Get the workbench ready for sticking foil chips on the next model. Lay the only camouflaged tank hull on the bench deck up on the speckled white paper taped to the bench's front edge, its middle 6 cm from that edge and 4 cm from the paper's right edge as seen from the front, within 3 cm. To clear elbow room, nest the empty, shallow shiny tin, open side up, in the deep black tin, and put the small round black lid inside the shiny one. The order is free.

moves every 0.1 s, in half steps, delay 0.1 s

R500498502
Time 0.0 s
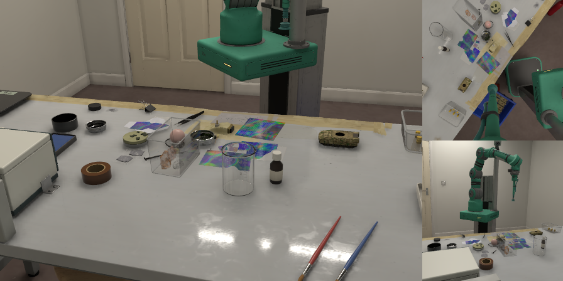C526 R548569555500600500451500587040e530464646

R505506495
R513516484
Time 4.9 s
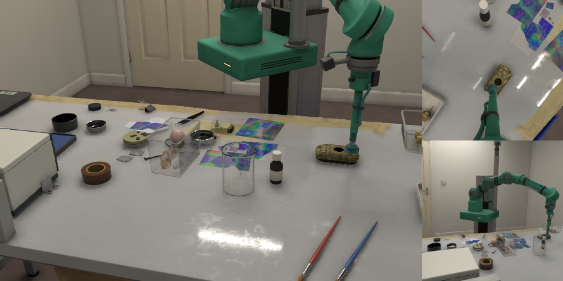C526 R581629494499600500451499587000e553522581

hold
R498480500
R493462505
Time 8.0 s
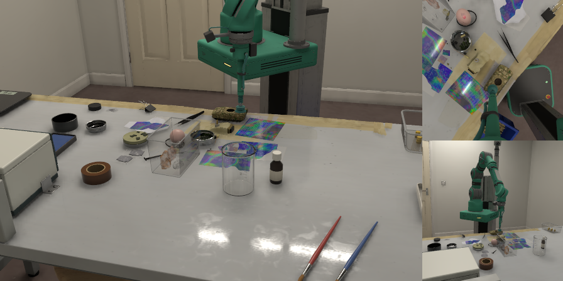C526 R519629560500600500451500587000e523479622

hold
hold
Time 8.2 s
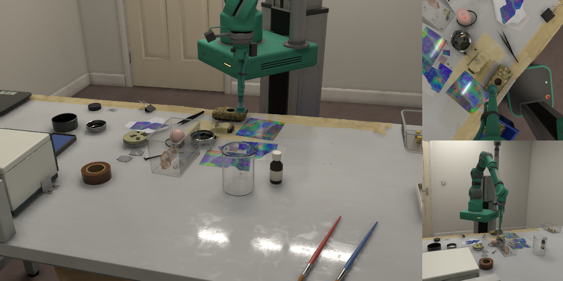C526 R519629559499600500451500587040e523479622

hold
R498498500
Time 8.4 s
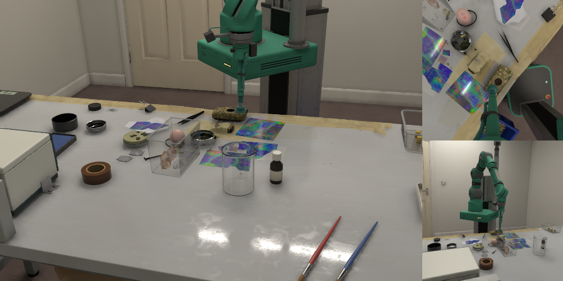C526 R519629559500600500451500587040e523479622

R498486502
R496468501
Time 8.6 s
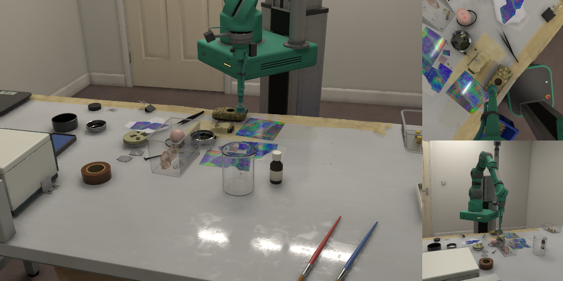C526 R519629559500600500451500587040e523479622

R476452499
R448444495
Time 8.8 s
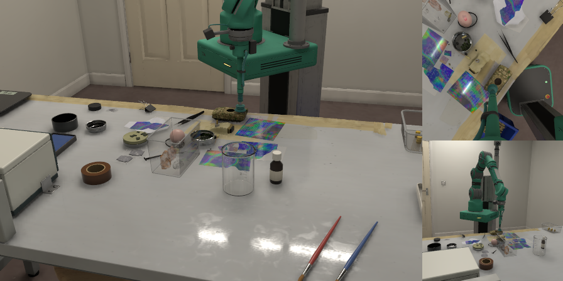C526 R519626559500600500451500587040e523478624

R422452492
R404470490
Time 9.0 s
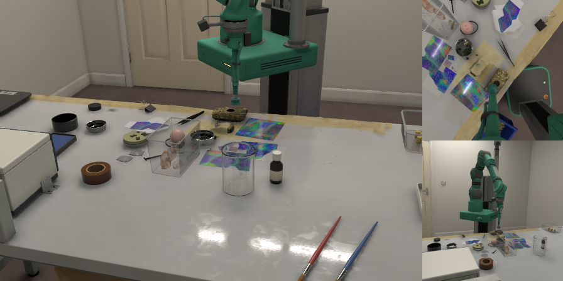C526 R514620559500600500451500587040e521476627

R394484488
R394488488
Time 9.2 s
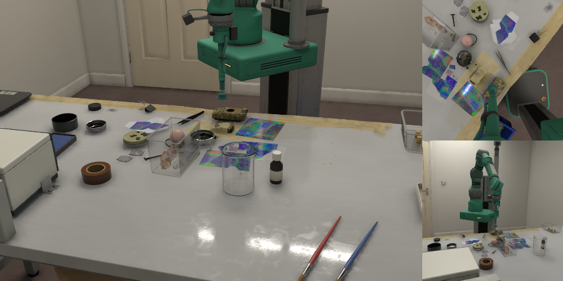C526 R503616557500600499451501587040e517475628

R394490488
R394492488
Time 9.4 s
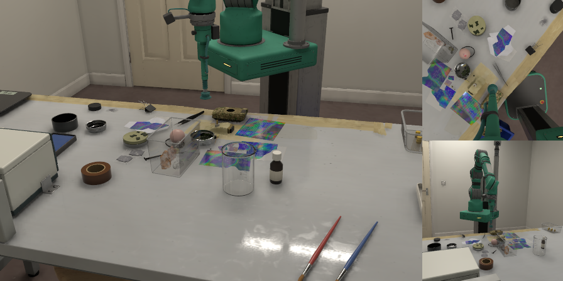C526 R492615556501600500451501587040e513476626

R394494488
R394496488
